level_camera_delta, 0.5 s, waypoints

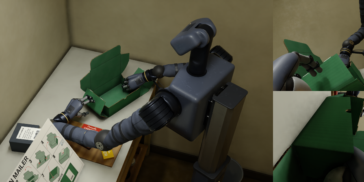R -6 1462 1614, -58 63 52, -69 -4 -72, 0, tips 14 40 123, 25 53 126, 6 50 125, -10 43 56, -22 42 51. L -187 1405 1388, 58 52 63, -35 86 -38, 58, tips 15 -10 124, 24 -83 126, 7 -83 125, -10 -41 65, -22 -39 59. Base. Camera 1486, 3 68 73, 100 -4 0

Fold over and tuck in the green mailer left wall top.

R502512502501500501500t506535481i494480490m498484490r500500500l501500500 L530500530501499499499t500499500i500501500m500501500r500499499l500499500 B500500500
